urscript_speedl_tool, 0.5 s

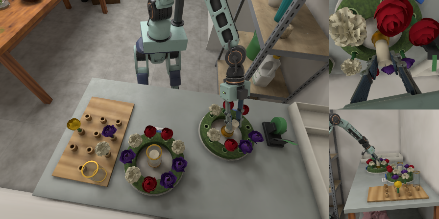R 320 605 313, 19 82 -54, 94 1 34, 35. Base. Camera 716, 4 85 53, 100 -4 0

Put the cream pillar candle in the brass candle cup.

speedl(in_tool([0.000, 0.000, 0.000, 0.00, 0.00, 0.00]), a=5)
rq_move(170)
set_base([0.000, 0.000, 0.000])
